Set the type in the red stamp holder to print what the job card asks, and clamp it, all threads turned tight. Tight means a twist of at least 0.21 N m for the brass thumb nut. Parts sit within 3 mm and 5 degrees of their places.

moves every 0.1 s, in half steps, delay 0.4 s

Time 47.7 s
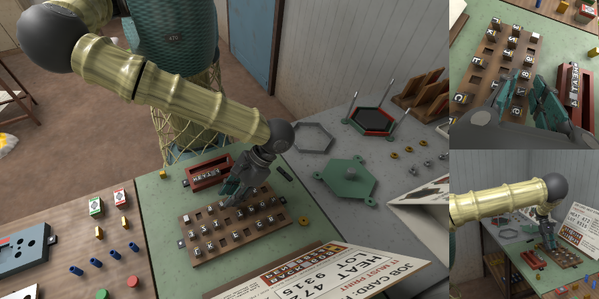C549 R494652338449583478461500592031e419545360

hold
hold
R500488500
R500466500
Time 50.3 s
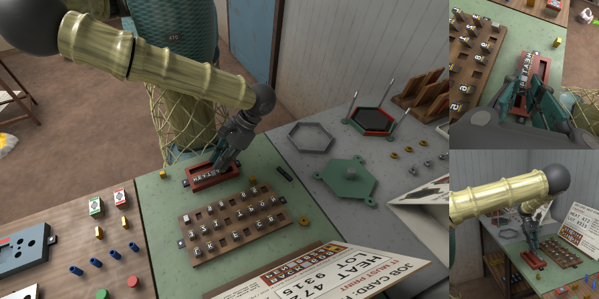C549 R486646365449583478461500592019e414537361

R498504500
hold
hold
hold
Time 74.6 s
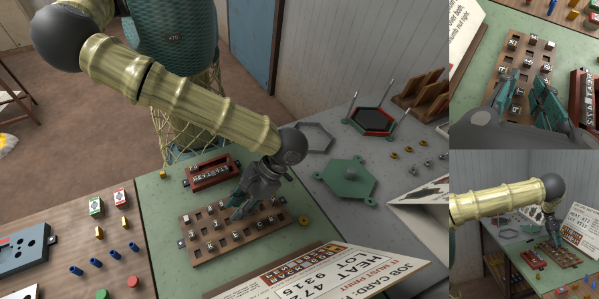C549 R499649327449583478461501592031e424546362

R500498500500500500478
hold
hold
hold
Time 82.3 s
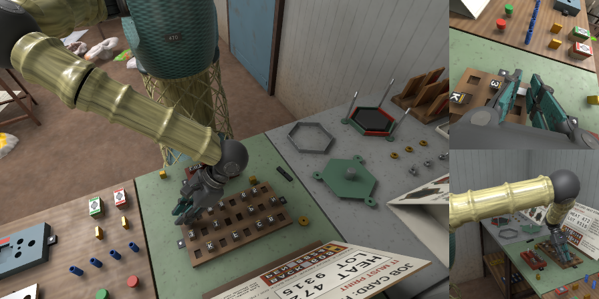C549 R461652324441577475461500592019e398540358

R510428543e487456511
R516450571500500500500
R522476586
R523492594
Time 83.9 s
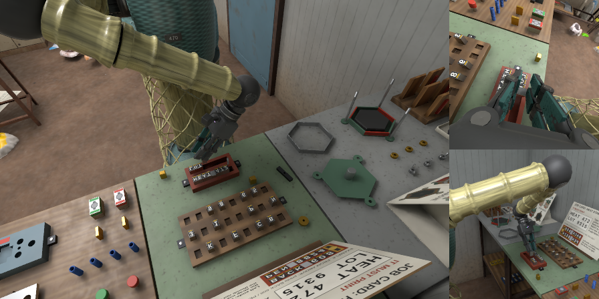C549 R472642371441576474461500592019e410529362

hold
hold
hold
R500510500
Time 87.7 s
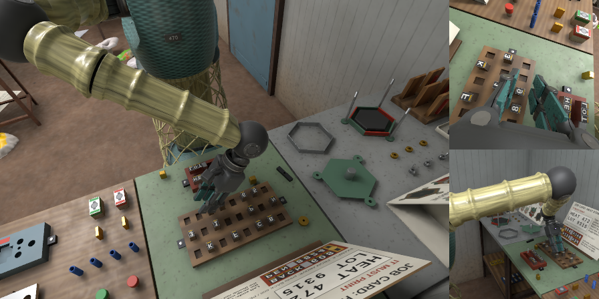C549 R477646331449583478461501592030e404538359

R498526500
R498524500
R500516500
hold
R500502500
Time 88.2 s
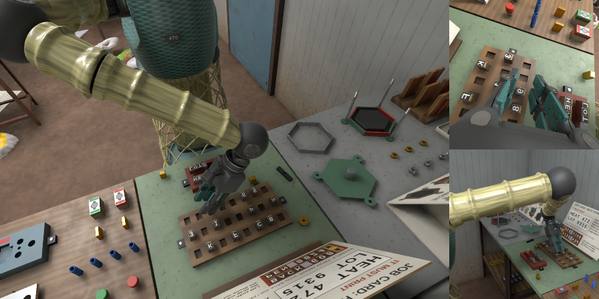C549 R477648331449583478461501592030e405539359

R500500500500500500478
hold
hold
hold
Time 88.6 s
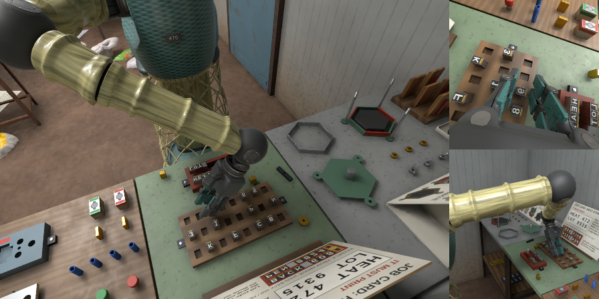C549 R477652331449583478461501592030e405541358

R500496500
R500476500
R500454504e486474503
R498436522e482462506
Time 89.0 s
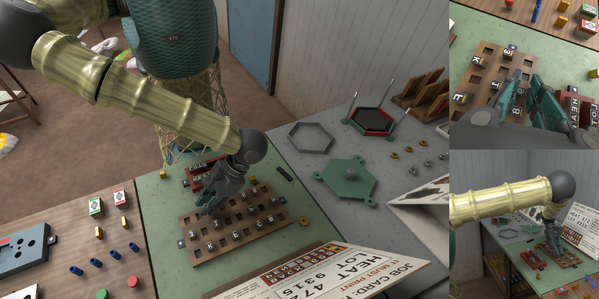C549 R477652331449583478461501592019e405541358

R498432546e481454508
R497452577
R495478599
R494494609
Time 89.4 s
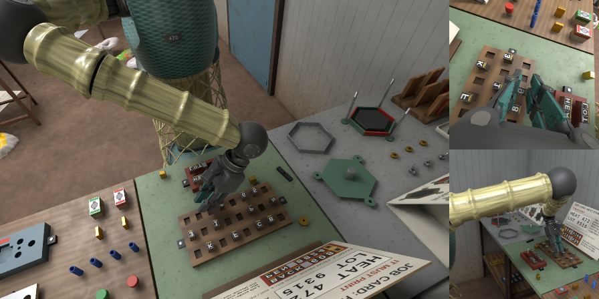C549 R477645332449583477461501592019e404538359

R494500611
R494508607
R495516595e516508501
R497528560
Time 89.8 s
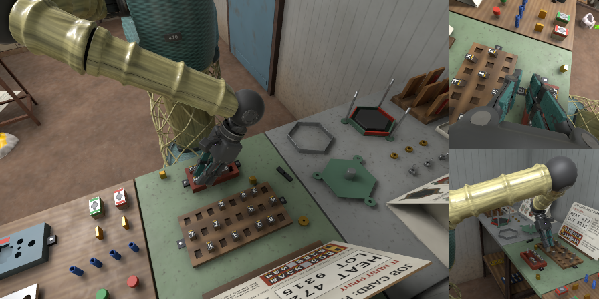C549 R476637350449583477460501592019e401530360

R500536526
R501534508
R500526502
R500514500
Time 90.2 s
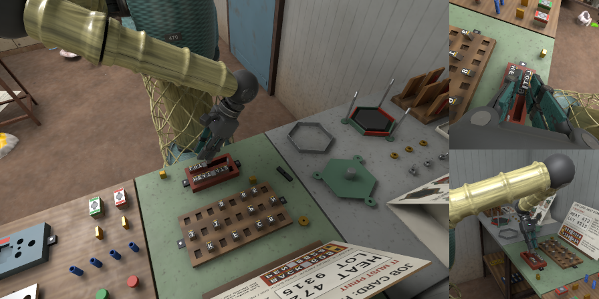C549 R475639371449583477460501592019e404528361

hold
hold
hold
hold
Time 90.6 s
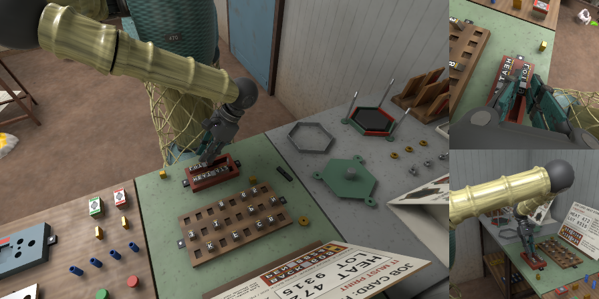C549 R475646373449583478461500592019e407532360

R500508502
R500518502
R498522500
R498520498
R498516498
R498510500
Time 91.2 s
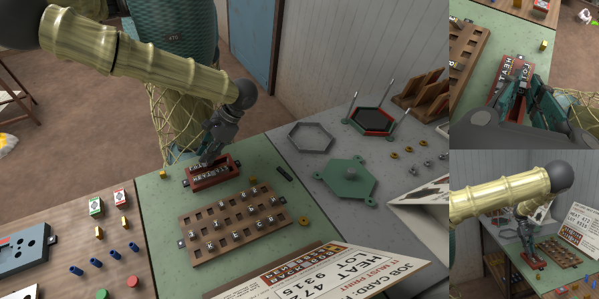C549 R475647373449583478461501592019e407533360

hold
hold
R500502500500500500511
hold
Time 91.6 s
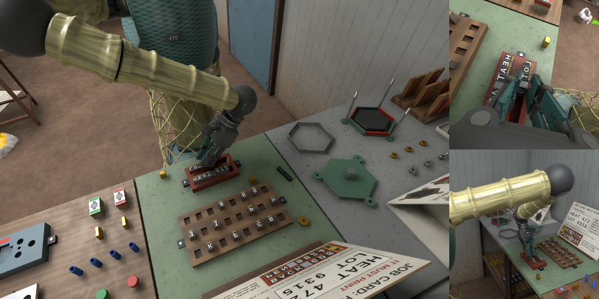C549 R474651372449583478461500592019e408536360

hold
hold
R500490500
R500474500
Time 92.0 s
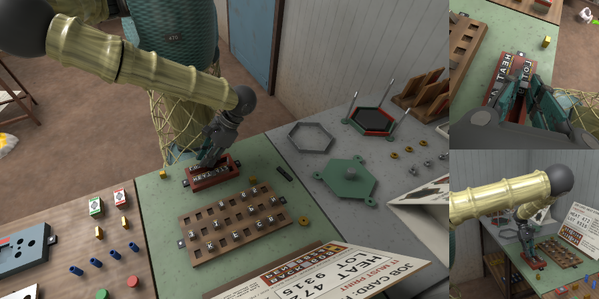C549 R474652372449583477461501592022e408536360

R497464484
R494464456
R490476431e468492497
R488488413e467502495
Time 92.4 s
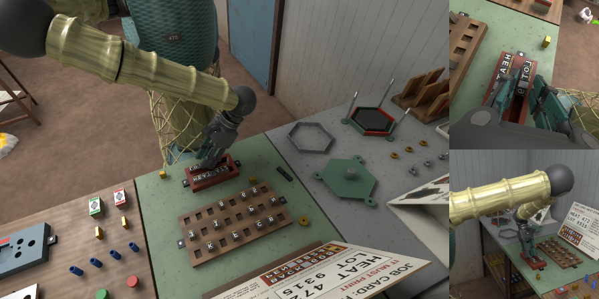C549 R474651372449583477461501592031e408536360

R487496405
R487498403
R487498403
R485500403
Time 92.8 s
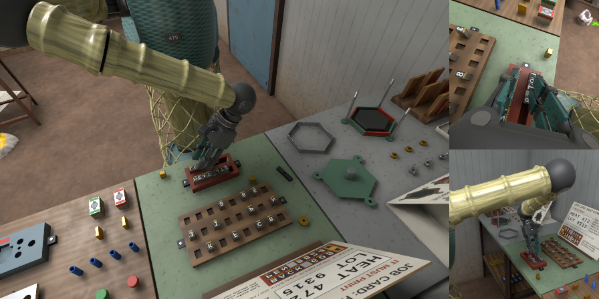C549 R473644363449583477461501592031e402532360

R485500403
R487500403
R488504409
R489510419
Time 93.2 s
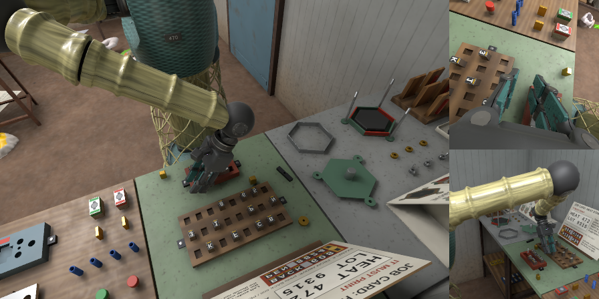C549 R470643342449583478461500592031e397533359

R493512440e499524494
R497514470
R499512492
hold
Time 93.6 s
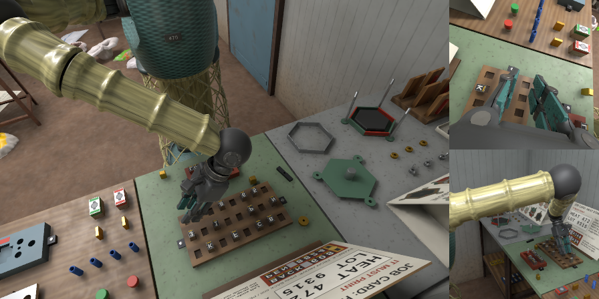C549 R467644321449583478461500592031e395536358

R502500500
hold
hold
hold
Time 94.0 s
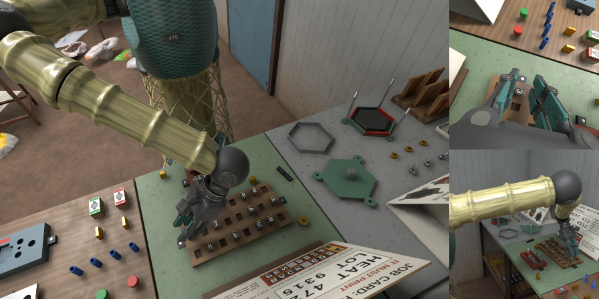C549 R466646312449583478461500592031e395540357

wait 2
R500512500
R498526500
R498526500
R500518502
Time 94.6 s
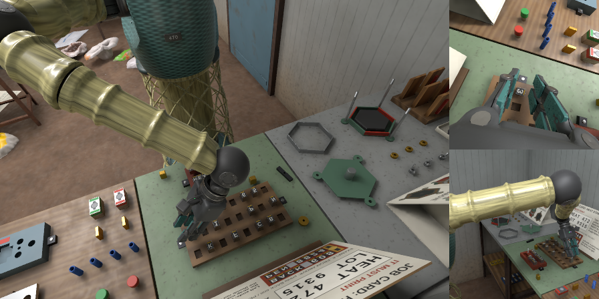C549 R466646312449583477461501592031e395540357

hold
hold
R500500500500500500478
hold
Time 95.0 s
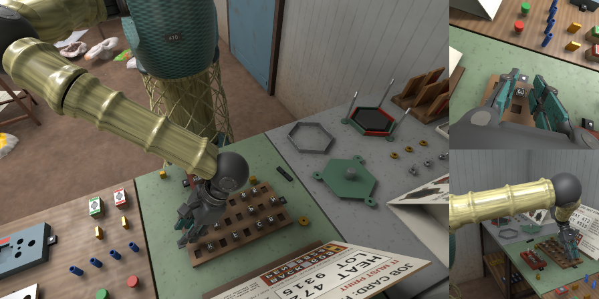C549 R465651312449583477461501592031e396542357

hold
hold
R502496500
R500478500
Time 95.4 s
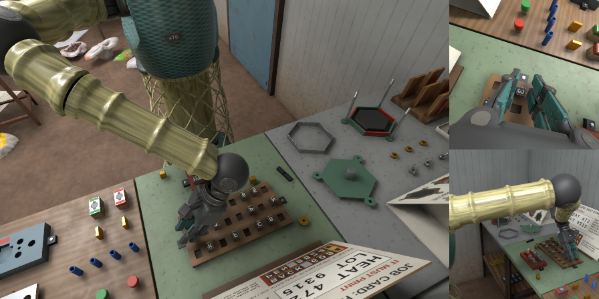C549 R465652312449583477461501592019e396543357

R500458502
R503434510
R506424522
R511440551
R515464579
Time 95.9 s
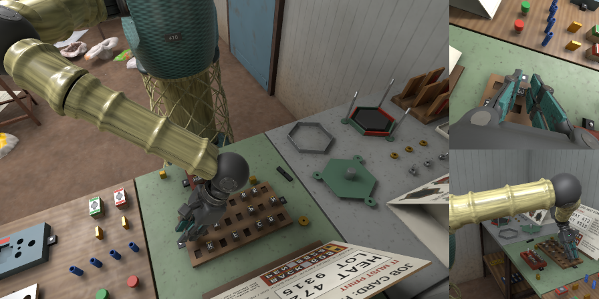C549 R465650312449583477461501592019e396542357

R521484595
R521494599
R521500599
R521500601e516498503
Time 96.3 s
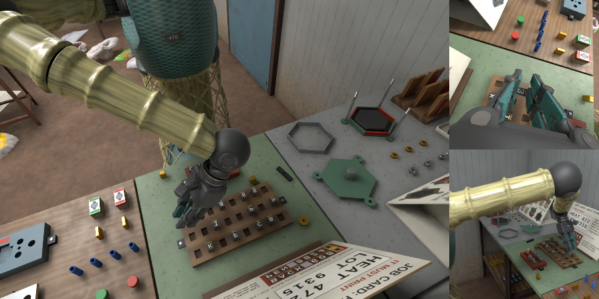C549 R467636318449583477461501592019e394532359

R521500601e522498504
R521502603e531496505
R521502601
R521506599
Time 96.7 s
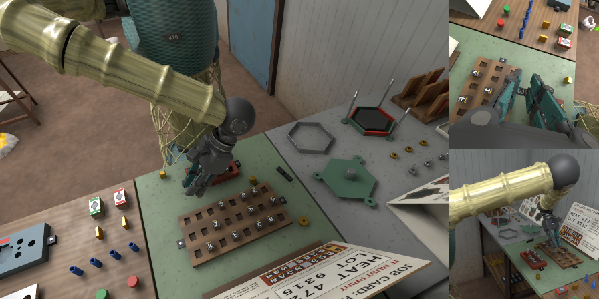C549 R471634339449583477460501592019e396527360

R517516577
R513528555502502500500
R507538530
R503542510
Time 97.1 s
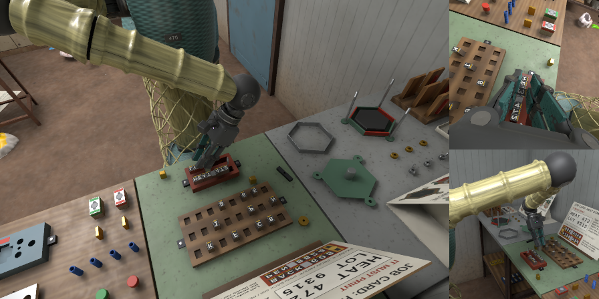C549 R476635362449583477460501592019e402526362

R500536502
R500524500
R500510500
hold
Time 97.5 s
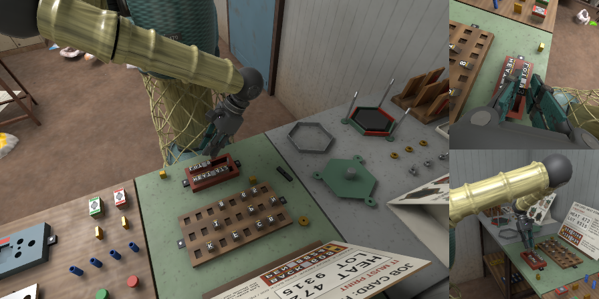C549 R478640374449583478461501592019e409529362

hold
hold
hold
R500508500
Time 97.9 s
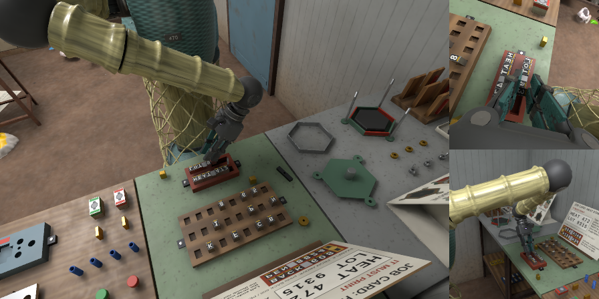C549 R478646374449583478461501592019e411533361

R500518500
R498522500
R498522500
R498516500
R498508500
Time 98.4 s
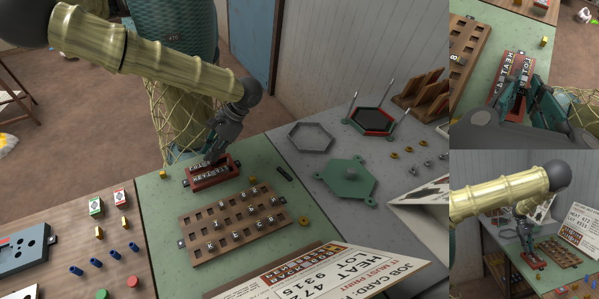C549 R478647374449583478461501592019e411533361

R498504500
R500502500
hold
hold
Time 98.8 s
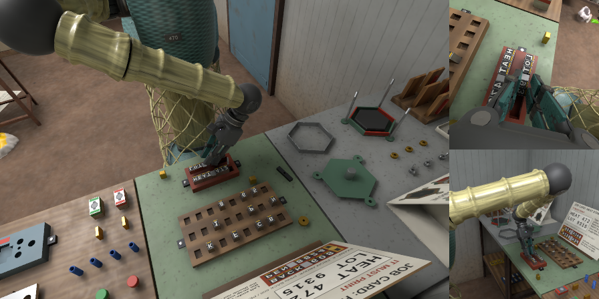C549 R478651374449583478461501592019e412536361

R500502500500500500511
hold
hold
hold
R500488500
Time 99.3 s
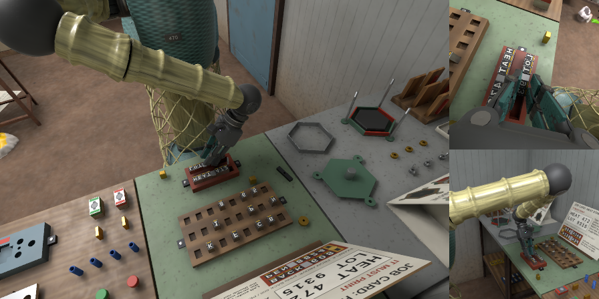C549 R478652374449583478461501592019e412536360

R500470500
R501462486e484482501
R503466462
R506480433
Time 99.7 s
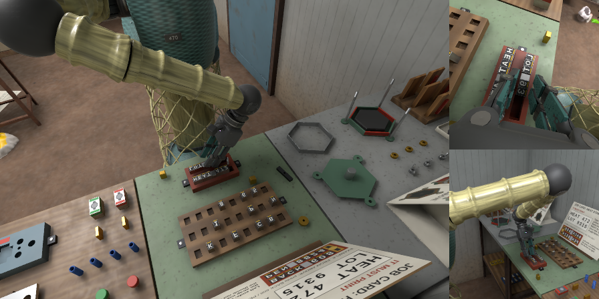C549 R478652374449583478461500592031e412536360

R508492409
R511496395
R510498391
R508500391
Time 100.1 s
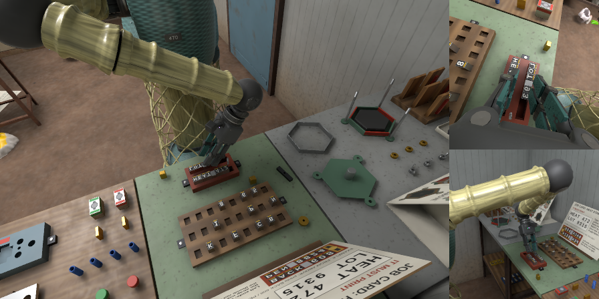C549 R478644368449583478461501592031e408533361

R510500391e501524494
R511502395
R509506403
R505512427
